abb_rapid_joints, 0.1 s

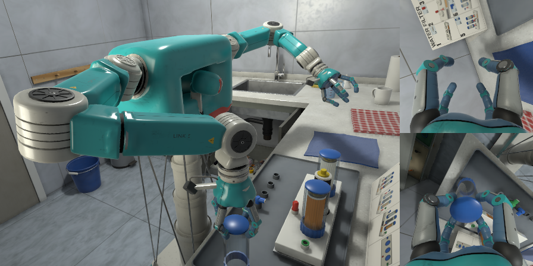R joints 63 76 -72 117 84 -76 -26, 397 -330 154, 1 0 -100, 16 99 0, 50, tips 0 -32 123, 31 0 123, 0 32 123, -33 0 123. L joints 52 93 -64 125 -134 26 -89, 502 335 263, 75 -33 -57, -66 -39 -64, 62, tips 0 37 123, 38 0 123, 0 -38 123, -38 0 123. Torso joints 529. Base. Camera 603 -714 566, -54 74 -40, 82 56 -7
T_ROB_R: MoveAbsJ [63.1,75.8,-72.5,116.8,84.3,-76.1,-26.0], vmax, fine, tool0;
T_ROB_R: g_MoveTo 50.5;
T_ROB_R: Set_thumb [0.0,-31.7,122.8];
T_ROB_R: Set_index [31.3,0.0,122.7];
T_ROB_R: Set_middle [0.0,32.2,122.9];
T_ROB_R: Set_ring [-32.6,0.0,123.1];
T_ROB_L: MoveAbsJ [52.2,93.1,-64.4,124.6,-134.4,26.4,-89.1], vmax, fine, tool0;
T_ROB_L: g_MoveTo 61.9;
T_ROB_L: Set_thumb [0.0,37.5,122.6];
T_ROB_L: Set_index [37.9,0.0,123.1];
T_ROB_L: Set_middle [0.0,-37.8,123.2];
T_ROB_L: Set_ring [-38.3,0.0,122.9];
Set_torso [528.6];
Set_base [0.0,0.0,0.0];

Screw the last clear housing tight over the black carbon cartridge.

T_ROB_R: MoveAbsJ [66.5,78.1,-70.0,118.0,89.1,-79.7,-36.0], vmax, fine, tool0;
T_ROB_R: g_MoveTo 35.7;
T_ROB_R: Set_thumb [0.0,-18.3,118.3];
T_ROB_R: Set_index [12.8,0.0,116.0];
T_ROB_R: Set_middle [0.0,11.4,115.8];
T_ROB_R: Set_ring [-11.4,0.0,115.5];
T_ROB_L: MoveAbsJ [52.2,93.2,-64.4,124.6,-134.5,26.3,-89.1], vmax, fine, tool0;
T_ROB_L: g_MoveTo 61.6;
T_ROB_L: Set_thumb [0.0,37.6,122.7];
T_ROB_L: Set_index [37.6,0.0,123.2];
T_ROB_L: Set_middle [0.0,-37.1,123.2];
T_ROB_L: Set_ring [-37.7,0.0,122.9];
